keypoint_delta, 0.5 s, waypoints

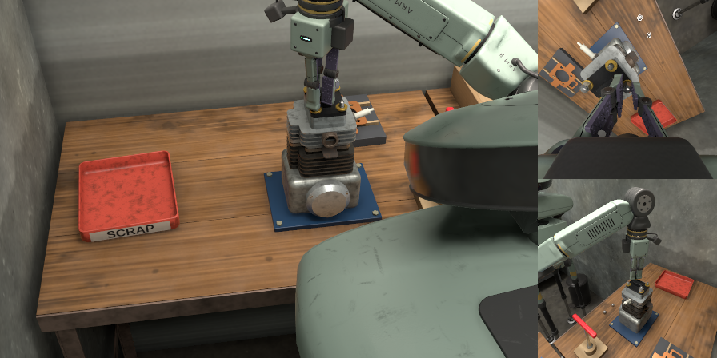R 65 599 872, 0 100 0, -50 0 -87, 13. Base. Camera 846, -1 66 75, 100 2 0

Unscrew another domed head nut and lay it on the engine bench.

R500499502468500494532500506 B500500500
